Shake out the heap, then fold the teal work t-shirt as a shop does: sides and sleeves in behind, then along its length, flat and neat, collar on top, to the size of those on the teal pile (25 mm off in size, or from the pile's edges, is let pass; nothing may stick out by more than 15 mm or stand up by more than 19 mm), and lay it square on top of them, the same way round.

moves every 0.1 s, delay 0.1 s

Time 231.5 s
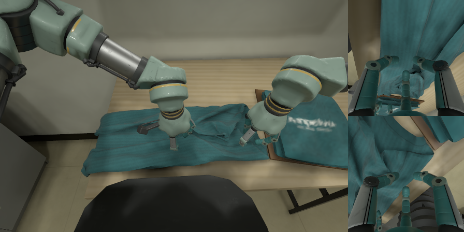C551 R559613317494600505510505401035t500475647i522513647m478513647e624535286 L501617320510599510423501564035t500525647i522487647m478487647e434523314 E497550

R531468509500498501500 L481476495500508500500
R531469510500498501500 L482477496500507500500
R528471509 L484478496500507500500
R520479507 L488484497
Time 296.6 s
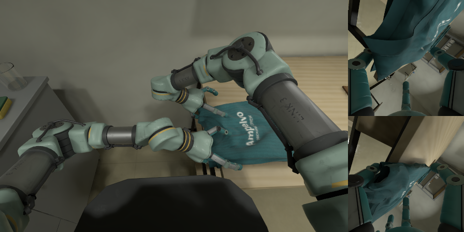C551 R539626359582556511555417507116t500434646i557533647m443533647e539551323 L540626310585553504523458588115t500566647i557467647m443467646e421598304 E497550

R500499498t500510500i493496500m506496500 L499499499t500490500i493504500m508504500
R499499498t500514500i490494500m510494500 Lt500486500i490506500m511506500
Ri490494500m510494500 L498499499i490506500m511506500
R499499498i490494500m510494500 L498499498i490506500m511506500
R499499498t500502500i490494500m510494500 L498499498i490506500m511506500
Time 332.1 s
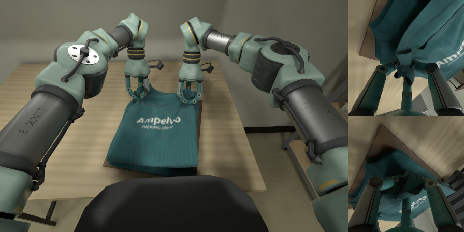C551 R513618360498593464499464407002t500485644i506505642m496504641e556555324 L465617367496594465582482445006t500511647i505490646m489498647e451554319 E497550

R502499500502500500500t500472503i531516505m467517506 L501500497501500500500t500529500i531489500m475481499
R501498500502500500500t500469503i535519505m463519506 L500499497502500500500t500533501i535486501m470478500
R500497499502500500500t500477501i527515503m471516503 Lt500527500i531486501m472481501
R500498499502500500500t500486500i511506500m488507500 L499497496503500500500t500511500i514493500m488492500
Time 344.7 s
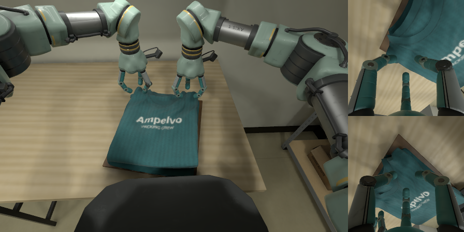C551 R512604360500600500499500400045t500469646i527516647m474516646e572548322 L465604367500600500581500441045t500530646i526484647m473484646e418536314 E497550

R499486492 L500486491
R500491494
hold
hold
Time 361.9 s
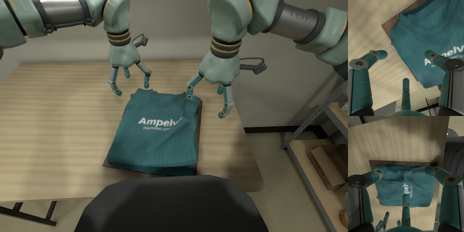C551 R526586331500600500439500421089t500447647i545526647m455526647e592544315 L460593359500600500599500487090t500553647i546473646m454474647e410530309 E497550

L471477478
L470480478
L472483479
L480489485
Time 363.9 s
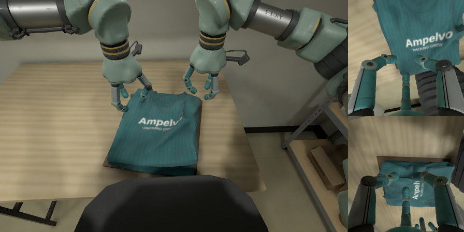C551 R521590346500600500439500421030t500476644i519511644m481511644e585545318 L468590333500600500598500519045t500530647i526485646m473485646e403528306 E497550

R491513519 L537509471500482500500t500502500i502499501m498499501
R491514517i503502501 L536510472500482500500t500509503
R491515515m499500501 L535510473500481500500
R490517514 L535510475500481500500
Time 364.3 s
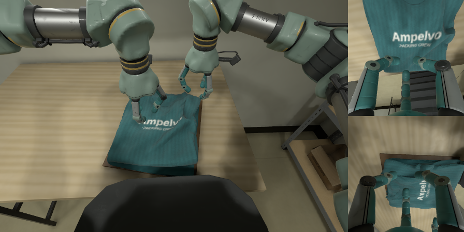C551 R518594352500600500439500421045t500469647i526515646m474515646e581547320 L479593325500600500593500537037t500528646i523487645m477487645e410531310 E497550

R490518512 L535510476500481500500
R491520510 L534509478500481499500
R492521508 L534510479500481499500
R493521505 L532510480500482499500
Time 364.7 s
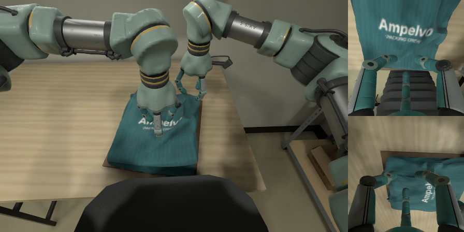C551 R515601356500600500439500421045t500469647i526515646m474515647e576551321 L491597317500600500582500557044t500530646i526485646m474485646e421535315 E497550

R495521503 L530511482500483500500
R497520501 L527512483500483500500
R498518500 L524513486500484500500
R499512499 L520514487500485500500
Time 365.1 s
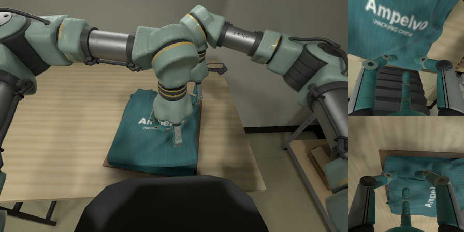C551 R514608357500600500439500421045t500469647i526515646m474515647e574555321 L500601312500600500570500571044t500530646i526485646m474485646e430539317 E497550

L516516489500487500500
L512522491500491500500
L509526492
L505521495
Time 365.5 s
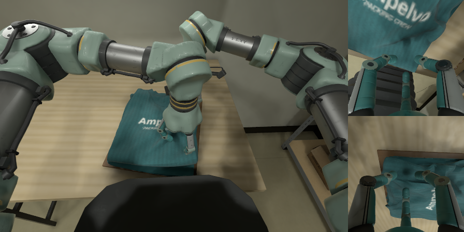C551 R514610357500600500439500421045t500469647i526515646m474515647e574557321 L504606310499600500562500579044t500530646i526485646m474485646e435543318 E497550

hold
L500504498
hold
hold
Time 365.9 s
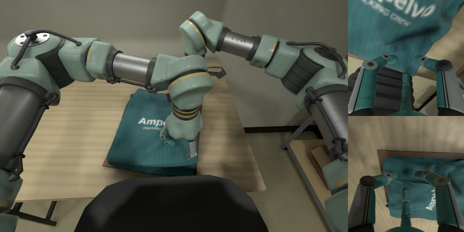C551 R514610357500600500439500421045t500469647i526515646m474515647e574557321 L505610309500600500561500579044t500530646i526485646m474485646e436547319 E497550

hold
hold
hold
hold
L499499500
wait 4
R500502499 L500502499
R500506499 L500505499
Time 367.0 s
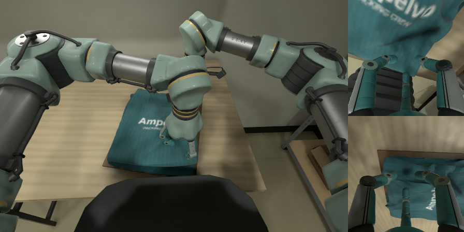C551 R514610357500600500439500421045t500469647i526515646m474515647e574557321 L505610309500600500561500579044t500530646i526485646m474485646e436547319 E497550

R500510499 L500510498
R499513499 L500512499
R499515499 L499514499
R499515499 L499514499
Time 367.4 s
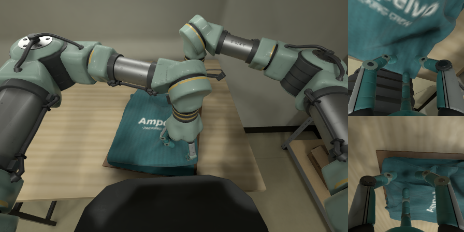C551 R514613357500600500439500421045t500469647i526515646m474515647e574559321 L505613309500600500561500579044t500530646i526485646m474485646e436550319 E497550

R500514498 L499513499e499515501
R500511499 L499511498
R500507500 L500507498
R500503501 L500503496
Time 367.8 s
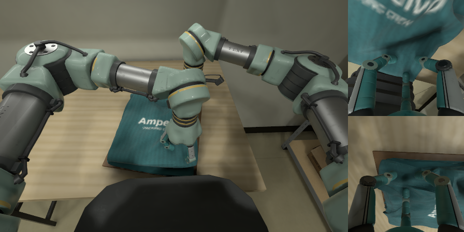C551 R514617357500600500439500421045t500469647i526515646m474515647e574562321 L505617309500600500561500579044t500530646i526485646m474485646e436553319 E497550

R500501501 L500501495
R501500502 L500501494
R501500502 L500500494i500499501
R501500503 L500500494m499499501
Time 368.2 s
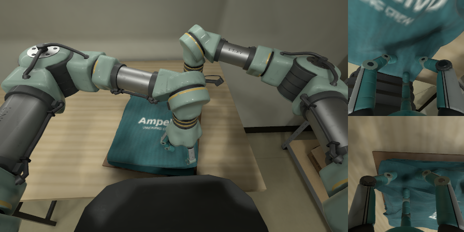C551 R514618358500600500439500421045t500469647i526515646m474516647e574562321 L505618308500600500561500579044t500530646i527485646m474486646e437553319 E497550

L500500494m499498501
R501499503m499499500 L500500494m498498501
R501499503 L500500494
R501499503 L501500493m498498501
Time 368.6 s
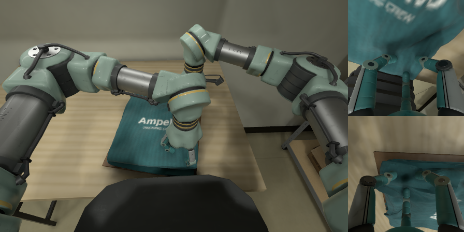C551 R514618359500600500439500421045t500469647i526515646m474516646e574562321 L505618307500600500561500579044t500530646i527485647m475486646e437554319 E497550

R500499503i500499501m498499500 L501500493
R500499502 Lt500501500m497497501
L500500495
Li499498500
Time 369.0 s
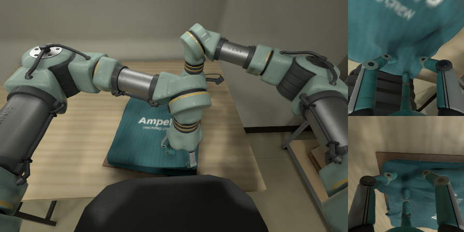C551 R515618360500600500439500421045t500469647i527515647m474516646e574562321 L506618306500600500561500579044t500531646i527485647m475485646e438554319 E497550

R500499500m498498501
Lt500500501
Ri500500499 Lt500499501m497499502
hold
Rm498499500 Lm497499501
hold
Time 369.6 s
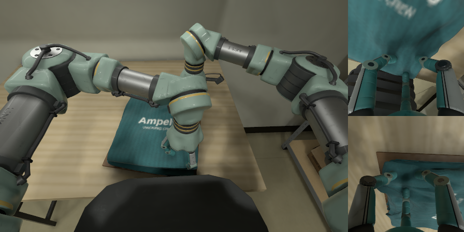C551 R515618360500600500439500421045t500469647i527515646m473515646e574561321 L506618305500600500561500579045t500531646i526484646m473484647e438554319 E497550

Lt500500499i499499499
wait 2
Li500499500
Rm497499500
Lm497499500
L500498498i500499501
R500494499m498499501 L500488498m497500500
R500489499 L499476499i500499501
R500484499 L499470500500502500500
R499482498 L497470501500504500500i500501500m501500500
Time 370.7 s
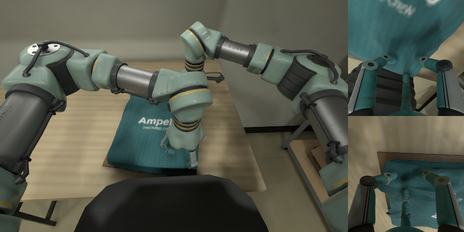C551 R515616360500600500439500421046t500469647i527515646m472515647e574561321 L506614305500600500561500579047t500531646i526484647m471485647e438552319 E497550

R499482498m501500500 L494475503500508500500m502500500
R499481498m502501499 L490479506500512500500
R499482498 L484482510500515500500
R499482496 L479484513500516500500m501500500
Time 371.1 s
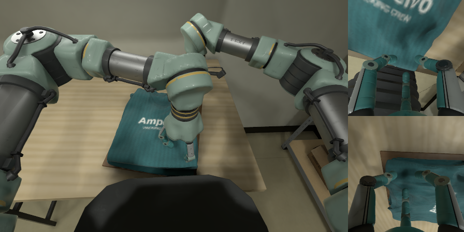C551 R515610360500600501439500421045t500469647i527515646m473515646e574557322 L503606307500600500569500572046t500531646i526484647m473485647e435544318 E497550

R499483492 L474485517500517500500
R499482487 L470487520500518500500
R499483482 L467488522500519500500
R499484479 L465490524500519500500
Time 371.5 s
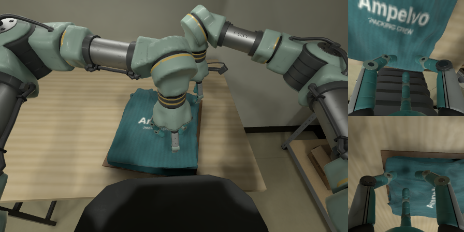C551 R515606358500600501439500421045t500469647i527515646m473515646e574554321 L496603312500600500580500560045t500531646i526484647m473484647e428540317 E497550

R499487477 L466492524500519500500
R499489476 L467494525500519500500
R499492477 L470496524500519500500
R499494477 L472498523500520500500
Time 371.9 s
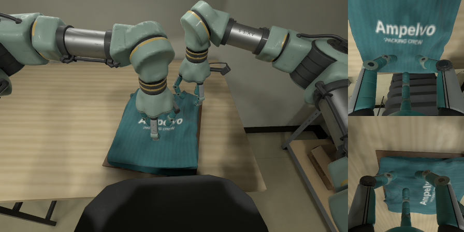C551 R514602351500600501439501421045t500469647i527515646m473515646e578552321 L485600321500600500592500540045t500531646i526484647m473484647e416536313 E497550

R498495478e504504499 L474499523500519500500
R497496478e503506499 L475499523501519500500
R497497478 L476499523501518500500
R496497479 L477499522501518500500
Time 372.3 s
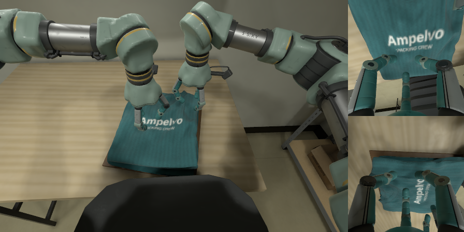C551 R514601344500600501439501421045t500469647i527515646m473515646e579553320 L477601328500600500598500521045t500531646i526484647m473484647e410534311 E497550

R496497479 L478500522500517500500
R496498480 L479500521500517500500
R496498480 L480501521500516500500
R496498481 L482501520500515500500
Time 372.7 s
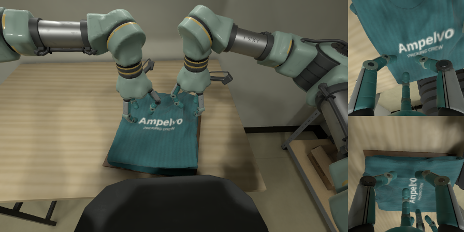C551 R512601338500600501439501421045t500469647i527515646m473515646e579554320 L471601335500600500600500503045t500531646i526484647m473484647e406534309 E497550

R495498482 L483501519500514500500
R496498483 L485501517500513500500
R497499487 L489500512501509500500
L494500507
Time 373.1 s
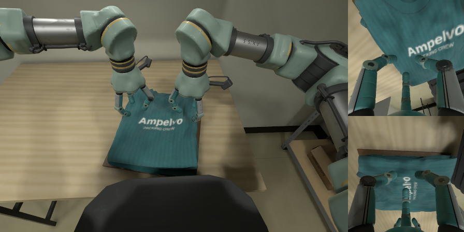C551 R511601333500600501439501421045t500469647i527515646m473515646e579555320 L466602341500600500599500489045t500531646i526484647m473484647e404534308 E497550

hold
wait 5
L501499498
hold
hold
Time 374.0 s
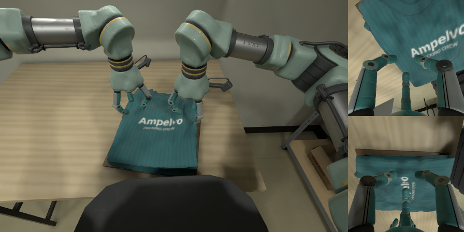C551 R511601333500600500439500421045t500469647i527515646m473515646e579555320 L465602342500600500599500487045t500531646i526484647m473484647e404534308 E497550

hold
R500501499 L502502504
R499503499 L503507509
R499506499 L503512514
R499508500 L503516516
R499510500 L503519515
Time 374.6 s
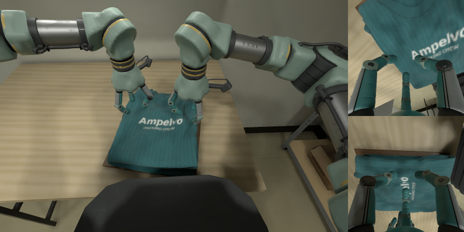C551 R511602333500600500439500421045t500469647i527515646m473515646e579556320 L466604345500600500599500487045t500531646i526484647m473484647e406536309 E497550

R498511500 L503521513
R498512499 L502522510
R498512499 L502523507
R498513499 L501523505
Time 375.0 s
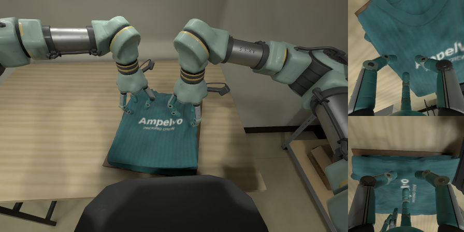C551 R510606333500600500439500421045t500469647i527515646m473515646e578559320 L467611349500600500599500487045t500531646i526484647m473484647e409540311 E497550

R498513499 L501521503
R498513500 L499514501
R498512500 L498507500
R498511500 L497502499
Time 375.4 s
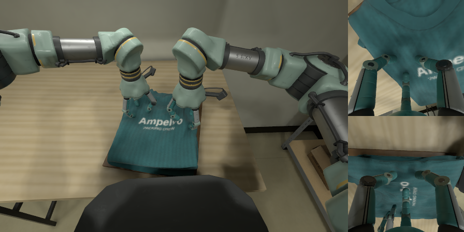C551 R509610333500600500439500421045t500469647i527515646m473515646e578561320 L467617350500600500599500487045t500531646i526485647m473485647e409544312 E497550

R499510499 L496500499
R499509499 L496500500i501500500
R499508499 L495500500
R499507500 L495500500i501499500
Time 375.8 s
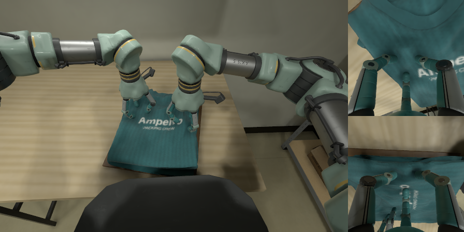C551 R509614333500600500439500421045t500469647i527515646m473515646e577564320 L466618350500600500599500487044t500531646i526486647m473485646e409544312 E497550

R500506500
R500506499 L496499499i501498500
R501506499 L496499499
R501506499 Lm500498500
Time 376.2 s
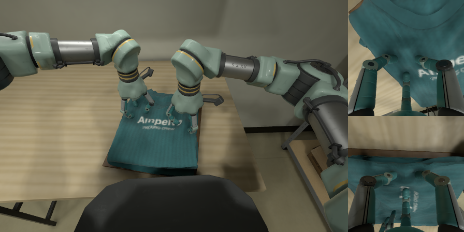C551 R509616334500600500439500421045t500469647i527515646m473515646e577565320 L465618350500600500599500487044t500531646i526486646m474486646e408544311 E497550

R501505499
R501504499 Li501498501
Rm500500501 Lm500498501
R502501498 Li500498501
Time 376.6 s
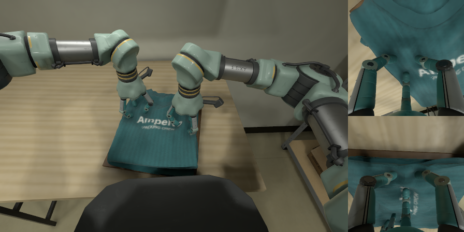C551 R509618334500600500439500421045t500469647i526515646m474515646e578566320 L464618351500600500599500487045t500531646i527485646m474485646e407544311 E497550

Ri500501501 Lm499498501
R502500498
hold
Lm499497501
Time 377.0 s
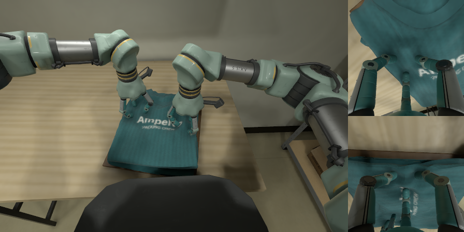C551 R510618333500600501439500421044t500469647i525515647m473515647e578566320 L464618351500600500599500487045t500531646i526484647m474485647e407544311 E497550

Ri502501500 Lt500499501
hold
R501501499t500501500 Lm499498500
Ri502501501 Li500499500
Lt500500499
Lm498498500
Rt500499500
Li501499500
Ri501500500 Lm499499501
R501499498 L500499499
R501494498m501500500 L500494499
R501488499 L500488499
